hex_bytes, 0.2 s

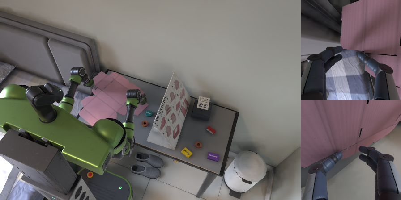R -65 1592 1080, -11 71 70, -72 -54 43, 40, tips 0 -29 146, 12 28 147, -12 28 147. L -421 1602 1198, -2 85 53, 68 40 -62, 38, tips 0 27 145, 12 -28 146, -12 -28 146. Base. Camera 1633, 1 84 55, 100 -1 0

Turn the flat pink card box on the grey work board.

96D82F73D7E38277CDAB48008008008008008008008008007CB7A08238287DB7D9A9880080C802800800800800800800800800800
